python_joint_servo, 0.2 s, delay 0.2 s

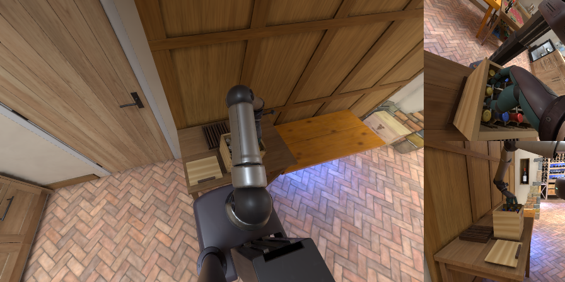R joints 13 74 -32 67 20 82 152, 445 -271 202, 1 0 -100, -97 25 0, 36, tips 14 21 124, 24 73 125, 7 72 125, -10 40 62, -22 40 55. Torso joints 879. Base. Camera 12 134 992, 53 -14 -84, -26 -97 0
arm.servo_j([0.220, 1.284, -0.557, 1.164, 0.349, 1.429, 2.651])
arm.gripper.move(0.036)
arm.move_thumb(0.014, 0.021, 0.124)
arm.move_index(0.024, 0.073, 0.125)
arm.move_middle(0.007, 0.072, 0.125)
arm.move_ring(-0.010, 0.040, 0.062)
arm.move_little(-0.022, 0.040, 0.055)
torso.move(0.879)
base.move(0.000, 0.000, 0.000)

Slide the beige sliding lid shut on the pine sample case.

arm.servo_j([0.062, 1.110, -0.565, 1.428, 0.342, 1.373, 2.673])
arm.move_thumb(0.015, 0.022, 0.124)
arm.move_ring(-0.010, 0.041, 0.065)
arm.move_little(-0.021, 0.040, 0.058)
